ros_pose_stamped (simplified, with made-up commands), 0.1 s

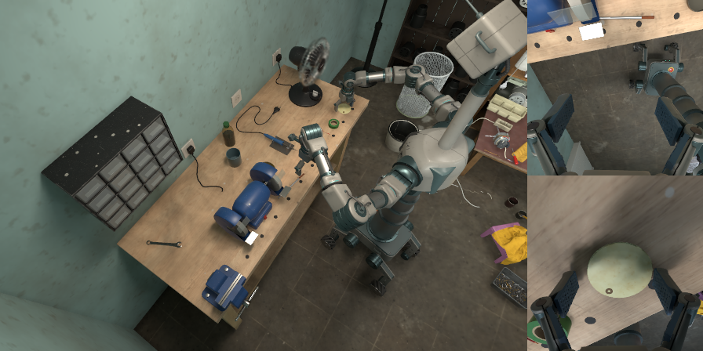R 595 -198 11, -1 -1 -100, -40 -92 1, 89. L 337 421 322, 0 0 -100, 0 -100 0, 96. Base. Camera -110 1017 1472, 40 -32 -86, -68 -74 -4
right_pose: {position: {x: 0.5947, y: -0.1983, z: 0.0114}, orientation: {x: 0.979, y: -0.203, z: -0.002, w: 0.005}}
right_gripper: {position: 0.0889}
left_pose: {position: {x: 0.3369, y: 0.4208, z: 0.3224}, orientation: {x: 1.000, y: 0.001, z: -0.001, w: 0.001}}
left_gripper: {position: 0.0960}
base: {forward: 0.0000, left: 0.0000, turn_left: 0.000}

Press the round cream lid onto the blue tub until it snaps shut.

right_pose: {position: {x: 0.5941, y: -0.1986, z: 0.0039}, orientation: {x: 0.979, y: -0.203, z: -0.003, w: 0.005}}
left_pose: {position: {x: 0.3368, y: 0.4206, z: 0.3224}, orientation: {x: 1.000, y: 0.001, z: 0.000, w: 0.000}}
